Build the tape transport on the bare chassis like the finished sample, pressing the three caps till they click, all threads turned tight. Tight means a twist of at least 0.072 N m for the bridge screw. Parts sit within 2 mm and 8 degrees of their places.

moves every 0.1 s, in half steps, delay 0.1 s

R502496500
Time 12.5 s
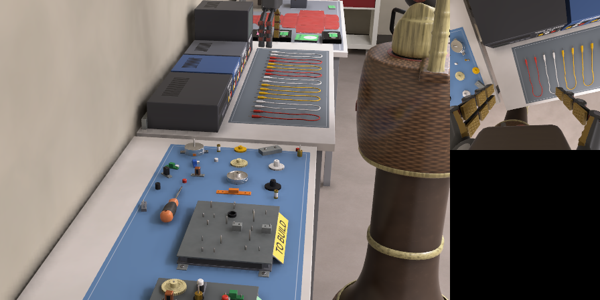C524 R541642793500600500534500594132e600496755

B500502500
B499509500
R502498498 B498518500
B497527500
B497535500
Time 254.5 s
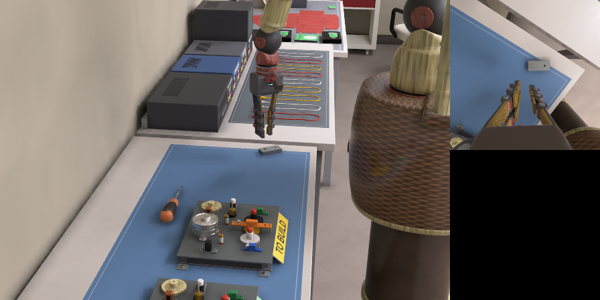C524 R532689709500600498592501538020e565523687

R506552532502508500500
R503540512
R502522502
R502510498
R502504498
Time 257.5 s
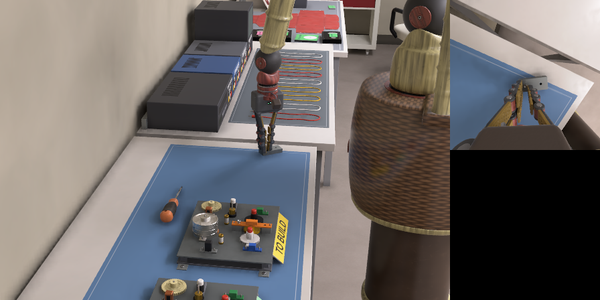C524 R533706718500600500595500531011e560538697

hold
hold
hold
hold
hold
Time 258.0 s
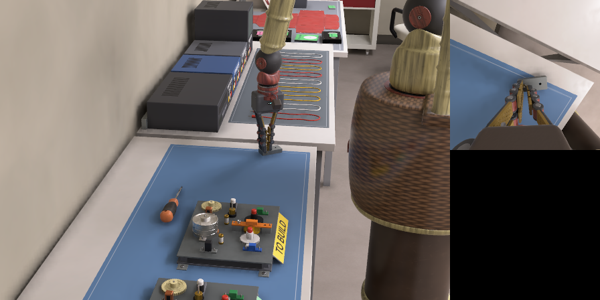C524 R533706718500600500595500531008e560538697

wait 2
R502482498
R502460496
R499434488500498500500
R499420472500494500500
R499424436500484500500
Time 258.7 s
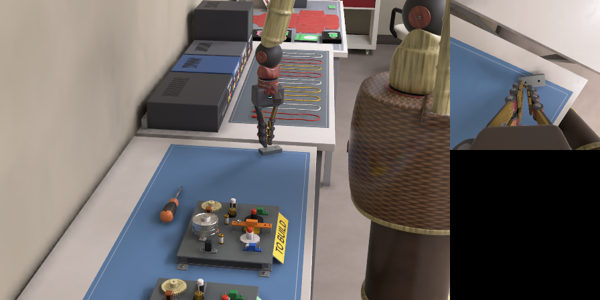C524 R533699717500600500595500532008e563532694

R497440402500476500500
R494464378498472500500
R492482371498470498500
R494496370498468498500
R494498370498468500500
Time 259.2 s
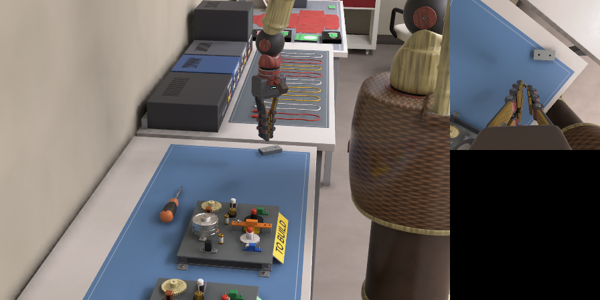C524 R532686693500600501586499550008e564519676

R496500370496468502500
R498498370496468500500
R498498372498468500500
R496498372498468500500
R496498372496468500500
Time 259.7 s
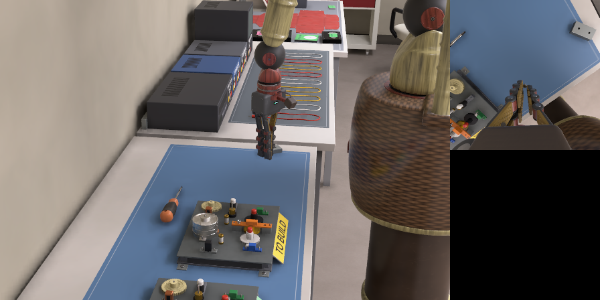C524 R530686659500600502569499573008e560517654

R496498370496468500500
R496498372496468500500
R496498372496468500500
R496498372496468500500
R496500372498468500500
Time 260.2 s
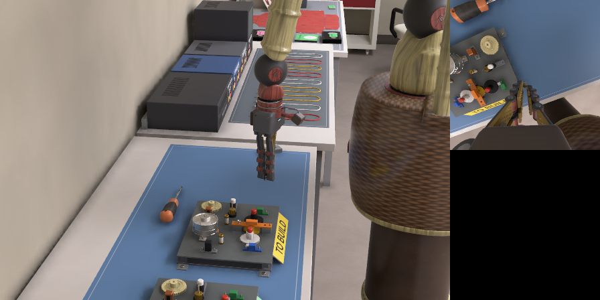C524 R528686625500600501545499589008e560517631

R496504376498470500500
R498508382498472500500
R499518404496476500500
R497526428496482500500
R500528460496490500500
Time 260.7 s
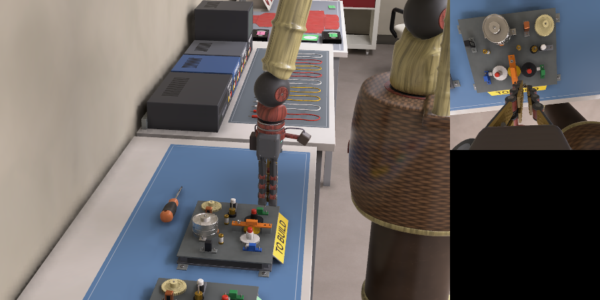C524 R527688595500600502520499598008e561522611

R501524484498496500500
R504518498
R504510502
hold
R502500500
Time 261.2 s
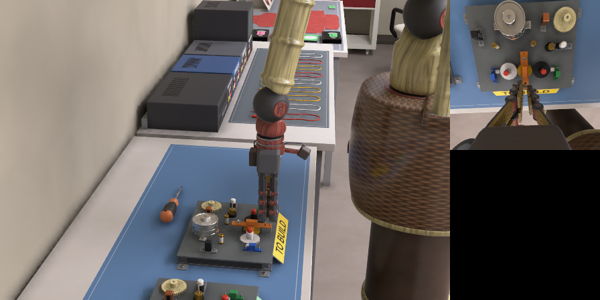C524 R526695589501600500516500599008e558527607

hold
hold
hold
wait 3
R504496504
hold
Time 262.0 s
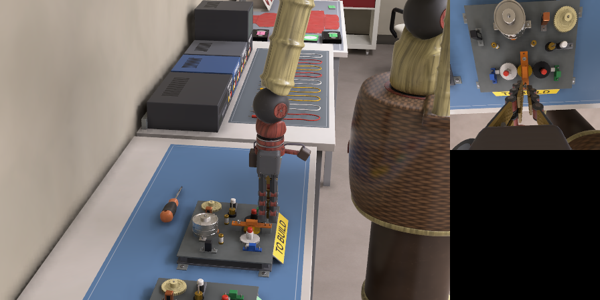C524 R526695589500600500516500599008e558528607

hold
hold
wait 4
R502500502
R504502502
R504502502
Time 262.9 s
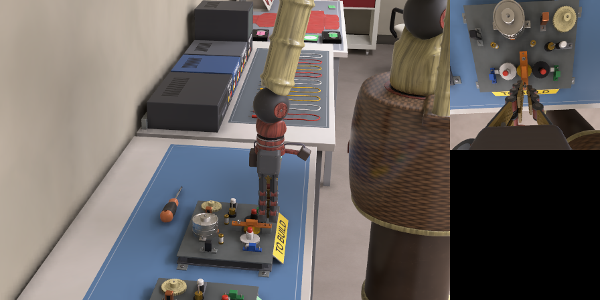C524 R526695590500600500516500599008e558528607

R502500500
R502500500
R502502500
R502502502
R502502502
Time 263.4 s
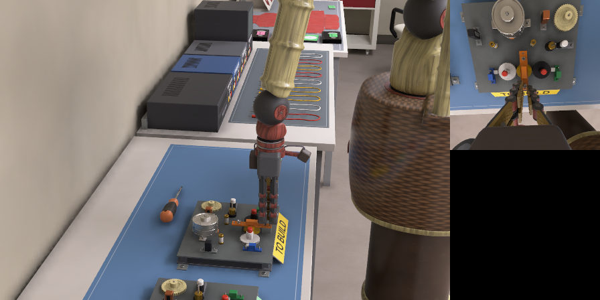C524 R526696590501600500516500599008e557529607

hold
R504500500
hold
hold
R502496502
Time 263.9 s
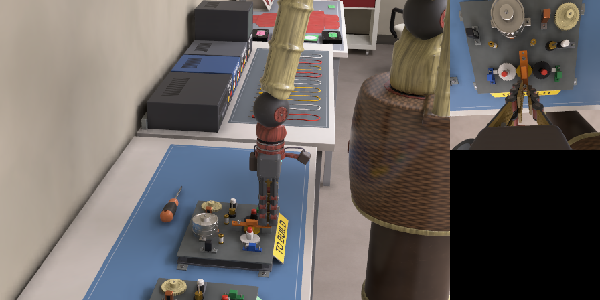C524 R526697590500600500516500599008e557529606

hold
R502498502
R502502500
R502504500
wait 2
R502500502500500500510
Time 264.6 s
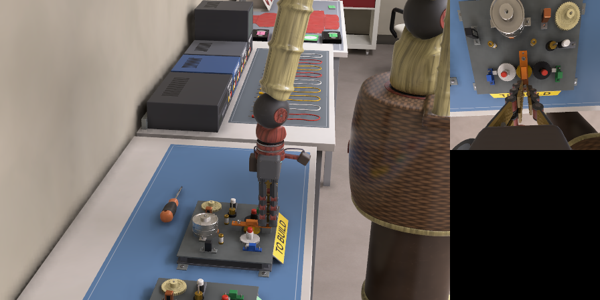C524 R526698590500600500516500599008e557530606

R502500502500500500506
hold
hold
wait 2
R504488500
R504470500
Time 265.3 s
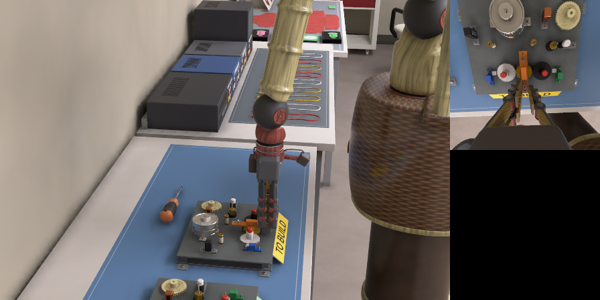C524 R526699590501600500516499599014e556531606

R496454504500504502538
R483444511500512502500
R459446524500530500500
R426458540500554498500
R403476551500570498500
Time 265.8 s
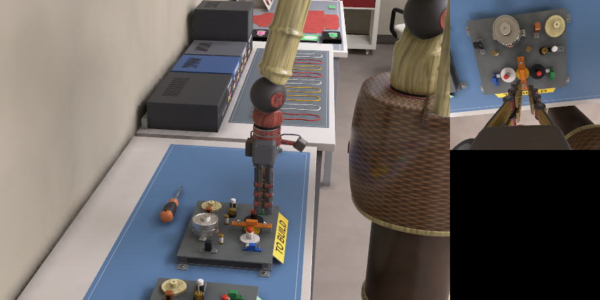C524 R522688592500600500526500597014e559523611

R395490555500576500500
R395494553500576502500
R397494553502576502500
R399494555502576502500
R397496555502578502500
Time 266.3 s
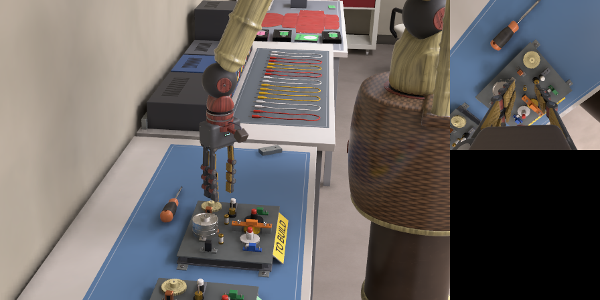C524 R495685606501600500581499559051e548527621

R399504553500576502500
R403516551500572502500
R420530544502560502500
R442540531502542502500
R469540517500524502500
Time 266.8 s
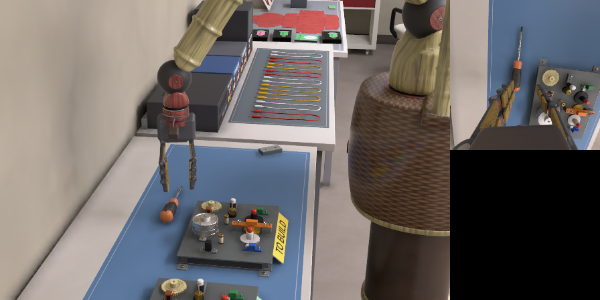C524 R469689619501600500600499497052e536539630

R488532507500512504500
R500520502
R504510500
R502502500
R502500502
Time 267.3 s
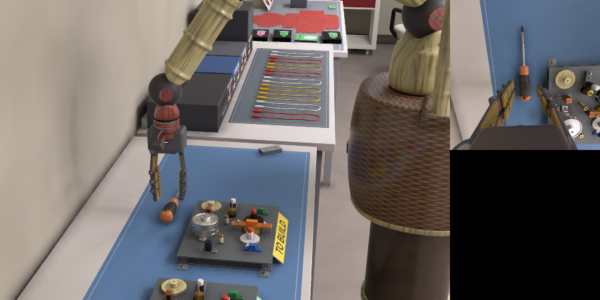C524 R464697621500600500599500485052e532547631

R502498502500500500500
hold
R504496500
hold
hold
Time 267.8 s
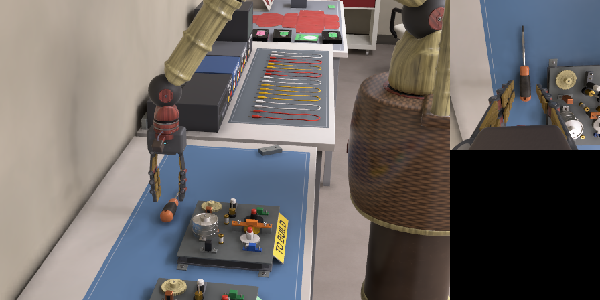C524 R464697622500600500599500485052e531547631

hold
R502512500
R504528500
R506538500
R502534500
